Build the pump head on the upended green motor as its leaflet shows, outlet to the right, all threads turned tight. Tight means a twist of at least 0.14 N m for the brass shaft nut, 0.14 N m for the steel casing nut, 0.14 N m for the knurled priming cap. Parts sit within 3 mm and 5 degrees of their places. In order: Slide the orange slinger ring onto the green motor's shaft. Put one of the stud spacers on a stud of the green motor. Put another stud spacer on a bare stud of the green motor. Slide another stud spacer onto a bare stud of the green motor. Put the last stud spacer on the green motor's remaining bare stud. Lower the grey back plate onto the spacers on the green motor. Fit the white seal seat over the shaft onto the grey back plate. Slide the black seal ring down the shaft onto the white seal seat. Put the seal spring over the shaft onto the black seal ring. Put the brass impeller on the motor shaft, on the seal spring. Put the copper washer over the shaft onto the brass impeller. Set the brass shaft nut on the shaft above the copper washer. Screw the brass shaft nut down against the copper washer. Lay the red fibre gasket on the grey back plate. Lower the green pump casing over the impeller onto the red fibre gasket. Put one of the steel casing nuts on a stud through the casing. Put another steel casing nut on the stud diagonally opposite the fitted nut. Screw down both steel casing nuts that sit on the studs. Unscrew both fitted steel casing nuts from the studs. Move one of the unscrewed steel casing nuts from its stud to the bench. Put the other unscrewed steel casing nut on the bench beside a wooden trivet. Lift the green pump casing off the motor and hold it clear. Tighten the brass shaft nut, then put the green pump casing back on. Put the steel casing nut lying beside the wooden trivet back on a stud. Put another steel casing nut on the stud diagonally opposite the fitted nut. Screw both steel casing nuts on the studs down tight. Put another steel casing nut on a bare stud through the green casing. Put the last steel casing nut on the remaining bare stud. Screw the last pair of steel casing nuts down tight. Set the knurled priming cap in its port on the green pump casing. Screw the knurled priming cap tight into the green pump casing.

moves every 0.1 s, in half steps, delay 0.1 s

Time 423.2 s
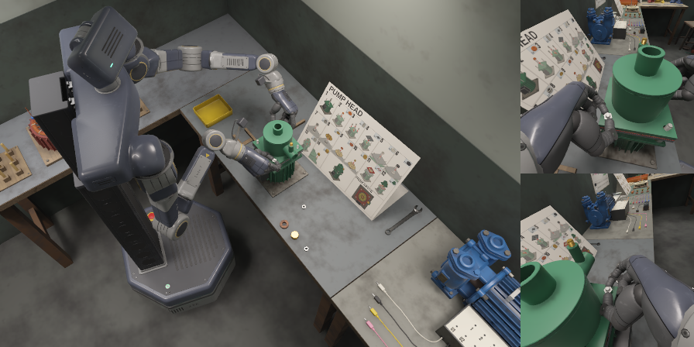C558 R502820464563567540554500416001t515536605i518559609m507544563r490541557l478541552e416824410 L507820498474582448411501546002t520465607i518441608m506455563r490457556l478458551e425792561

L493502495502504501500
Rt506523485i506474479m500501499r499501499l500501499
hold
Rt504518490i504479485 Lt499481486i504521486
Rt501506497i501492496m500499501r501500500l500499500 Lt498493496i501508496
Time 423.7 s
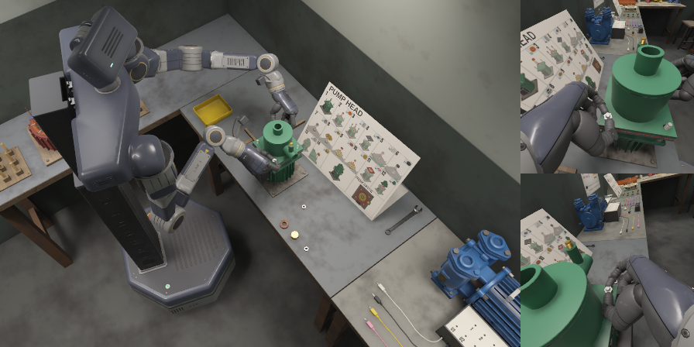C558 R502820464565567536549500413001t515536605i519559610m507545562r490543556l478542551e412824416 L507820498474582449412501547002t520465607i518441608m506455563r490457556l478458551e425792561

Rt500499500i500501500r501499501l500499501 Lt500501500i500499500
Rt500498500i500502500 Lt500502500i500498500
Rt500496502i500504500 Lt501504500i500497500
Rt499495501i499504500 Lt500505500i499496500
Rt501493502i499505499m500499505r500498502l500500502 Lt499505500i499495500m500501505r500501504l500502504
